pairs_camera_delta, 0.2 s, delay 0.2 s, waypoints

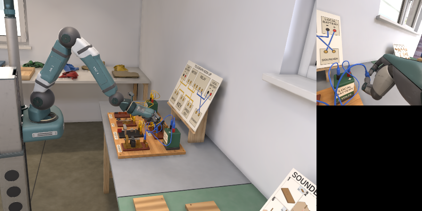R -15 88 1454, 46 63 62, 80 1 -60, 2, tips 19 34 107, 18 56 108, 6 45 62. Base. Camera 755, 7 -94 -33

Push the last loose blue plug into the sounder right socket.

position x=-36 y=+63 z=+54 rotation rx=+22.3 ry=+10.9 rz=+0.5 grip=-2 thumb thumb_x=+2 thumb_y=+19 thumb_z=-12 index index_x=+4 index_y=-18 index_z=-12 middle middle_x=+0 middle_y=+0 middle_z=+1 | base forward=+0 left=+0 turn_left=+0.0
